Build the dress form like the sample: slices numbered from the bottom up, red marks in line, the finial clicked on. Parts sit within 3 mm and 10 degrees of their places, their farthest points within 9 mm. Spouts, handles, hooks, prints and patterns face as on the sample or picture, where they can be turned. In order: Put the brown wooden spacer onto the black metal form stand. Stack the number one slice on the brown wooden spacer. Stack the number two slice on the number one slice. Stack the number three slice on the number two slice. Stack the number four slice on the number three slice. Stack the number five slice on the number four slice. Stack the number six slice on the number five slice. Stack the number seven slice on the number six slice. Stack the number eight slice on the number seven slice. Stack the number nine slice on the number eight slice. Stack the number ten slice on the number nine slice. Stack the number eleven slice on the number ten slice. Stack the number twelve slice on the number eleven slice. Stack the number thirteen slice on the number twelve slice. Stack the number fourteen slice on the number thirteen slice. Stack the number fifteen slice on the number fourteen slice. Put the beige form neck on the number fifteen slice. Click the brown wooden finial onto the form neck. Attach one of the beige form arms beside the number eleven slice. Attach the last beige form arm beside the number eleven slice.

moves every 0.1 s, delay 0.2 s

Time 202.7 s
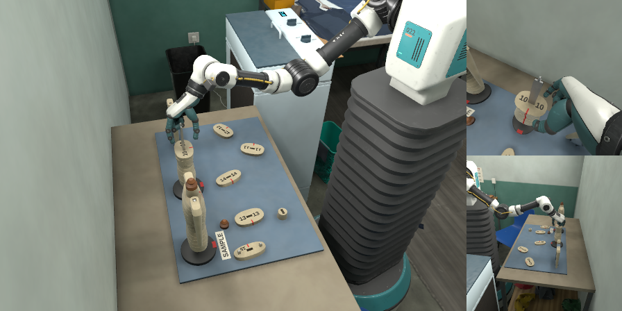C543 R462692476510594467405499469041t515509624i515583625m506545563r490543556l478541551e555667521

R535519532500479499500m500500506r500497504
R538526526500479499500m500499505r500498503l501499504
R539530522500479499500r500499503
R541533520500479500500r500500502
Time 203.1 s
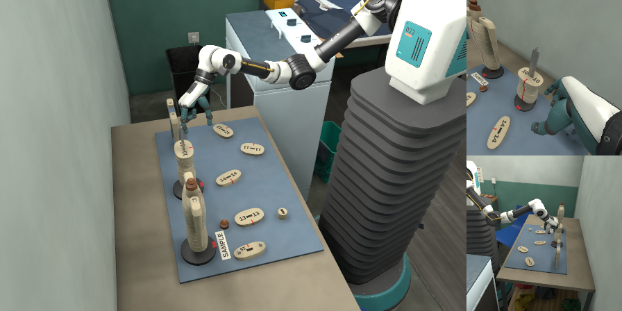C543 R473696492517594471416499446047t515504624i515589625m506544571r490541561l478539557e558674540

R541533520500479500500m500500501
R541532522500479499500r500501502
R540530523500479499500
R541529523500479499500
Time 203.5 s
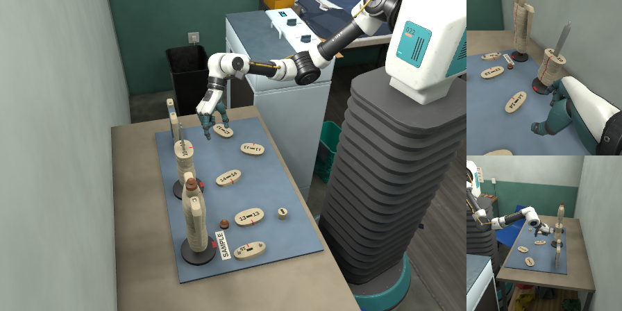C543 R488709501525594477434499425047t515504624i515589625m506544574r490540565l479539559e566678555

R540528522500480500500
R538528520500482500500
R534527516500484499500
R524523510500489499500
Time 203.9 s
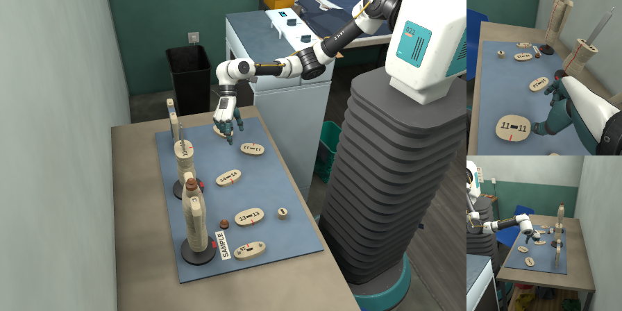C543 R504721511531594485458500409047t515504624i515589625m506544574r490540566l479539559e573680566

R514516504
R506508501501498500500
hold
R500499499500500500500
